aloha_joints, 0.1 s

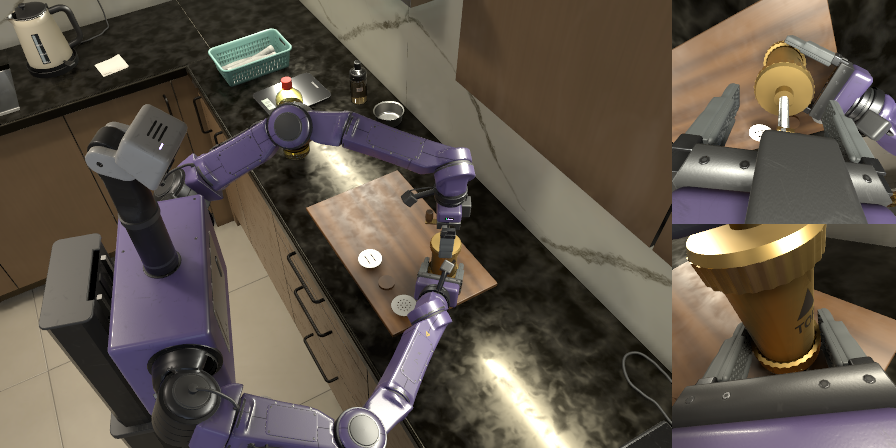R joints 66 19 94 73 103 14 -43, 630 114 34, 43 84 -34, 89 -46 0, 71. L joints 121 6 39 57 116 91 165, 627 116 151, 0 0 -100, -29 -96 0, 94. Torso joints 732. Base. Camera 288 -726 1193, 7 67 -74, 98 -18 -7
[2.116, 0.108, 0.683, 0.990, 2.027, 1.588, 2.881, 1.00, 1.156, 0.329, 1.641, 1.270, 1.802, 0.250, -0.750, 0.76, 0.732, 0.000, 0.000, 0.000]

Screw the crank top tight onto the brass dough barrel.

[2.074, 0.108, 0.681, 0.997, 2.029, 1.527, 2.962, 1.00, 1.154, 0.330, 1.644, 1.270, 1.804, 0.252, -0.755, 0.65, 0.732, 0.000, 0.000, 0.000]
